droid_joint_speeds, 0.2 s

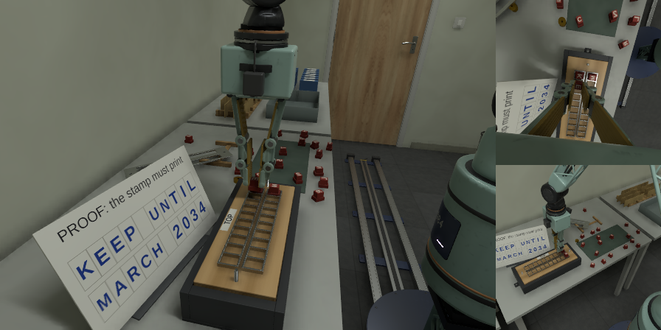R joints -22 26 121 -1 34 112, 608 225 128, 0 -1 -100, -100 0 0, 18. Torso joints 37. Base. Camera 511 770 413, 18 -88 -43, -98 -22 3

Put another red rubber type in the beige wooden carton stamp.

[-0.01, 0.05, 0.02, 0.00, -0.08, 0.01, 0.95, 0.000, 0.000, 0.000, 0.00]
